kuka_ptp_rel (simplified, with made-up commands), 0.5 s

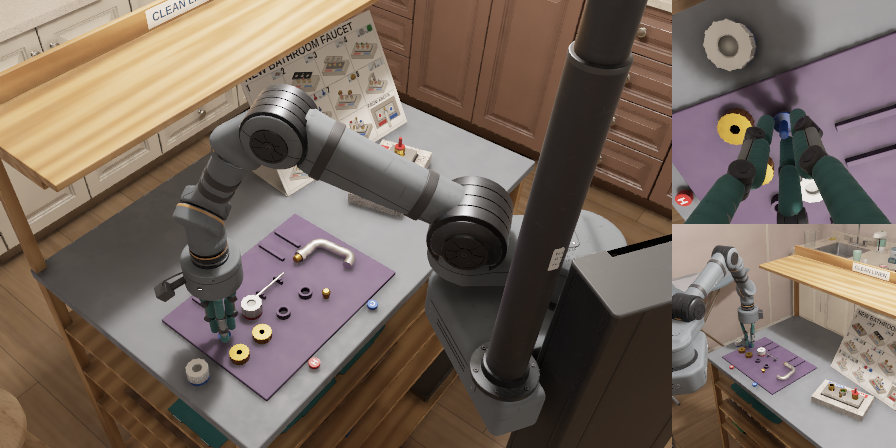R joints -73 17 61 92 -8 32 83, 336 485 41, 0 0 -100, 57 82 0, 20. Torso joints 881. Base. Camera -472 540 1072, 68 -23 -70, -32 -95 0

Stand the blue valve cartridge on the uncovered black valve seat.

PTP_REL {A1 0.18, A2 -0.14, A3 0.91, A4 -0.75, A5 0.01, A6 -0.04, A7 -0.05}
GRIP(0.0)
